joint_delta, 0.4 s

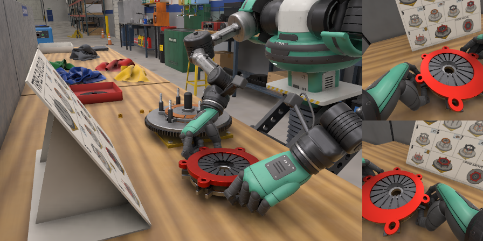R joints 80 -1 -95 78 35 -55 101, 503 232 5, -3 44 -90, 100 5 -1, 12, tips 17 27 108, 18 62 108, 7 44 64, -10 41 57, -21 41 52. L joints 109 87 -127 96 122 -25 -7, 494 392 3, 1 -45 -89, -100 -1 -1, 11, tips 18 -29 106, 18 -65 108, 6 -45 63, -10 -42 56, -22 -42 51. Torso joints 229. Base. Camera 796 820 342, -35 -88 -32, -93 37 -1

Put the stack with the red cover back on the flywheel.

R506503506510502490500488t503524487i506473481m500501498r500500500l500501499 L509509508511475486523489t502477487i504525484m500501500r500500500l500500500 B500500500
